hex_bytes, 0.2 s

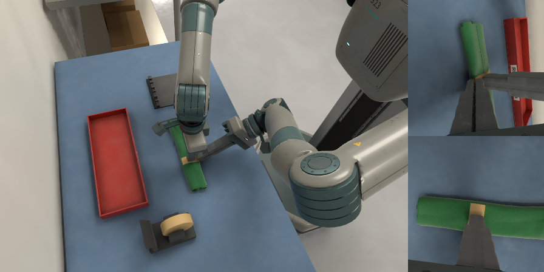R -5 724 396, 0 100 0, -27 0 96, 0. L 27 733 405, -79 57 -22, -55 -82 -16, 2. Base. Camera 756, 4 84 55, 100 -5 0

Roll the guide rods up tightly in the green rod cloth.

8027FE840800800800FFF800800800800800800FFF800800800
